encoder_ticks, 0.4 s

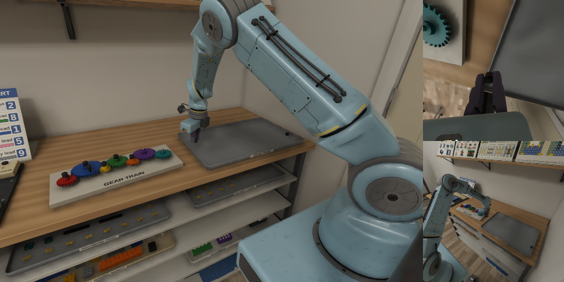R joints -32 48 -33 95 27 50 114, 618 112 89, 9 6 -99, 53 -85 0, 15. Torso joints 523. Camera -67 413 455, 79 -42 -45, -47 -88 1
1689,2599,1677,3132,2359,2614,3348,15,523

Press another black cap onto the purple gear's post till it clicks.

1626,2671,1693,2960,2293,2707,3370,0,523
